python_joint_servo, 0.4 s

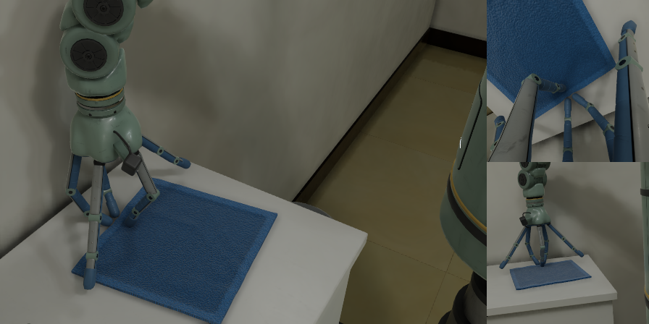R joints -20 31 -8 5 -1 23 29, 544 331 811, -1 0 -100, 99 14 -1, 19, tips 0 -17 189, 134 -44 169, 9 12 190, -9 12 190, -134 -44 169. Torso joints 237. Camera 90 770 1399, 38 -69 -62, -86 -51 3
arm.servo_j([-0.357, 0.541, -0.146, 0.085, -0.010, 0.395, 0.512])
arm.gripper.move(0.019)
arm.move_thumb(0.000, -0.017, 0.189)
arm.move_index(0.134, -0.044, 0.169)
arm.move_middle(0.009, 0.012, 0.190)
arm.move_ring(-0.009, 0.012, 0.190)
arm.move_little(-0.134, -0.044, 0.169)
torso.move(0.237)

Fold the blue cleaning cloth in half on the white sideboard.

arm.servo_j([-0.357, 0.541, -0.147, 0.088, -0.014, 0.388, 0.515])
arm.gripper.move(0.018)
arm.move_thumb(0.000, 0.015, 0.175)
arm.move_index(0.121, -0.039, 0.181)
arm.move_middle(-0.009, -0.012, 0.178)
arm.move_ring(0.009, -0.012, 0.177)
arm.move_little(-0.122, -0.040, 0.180)
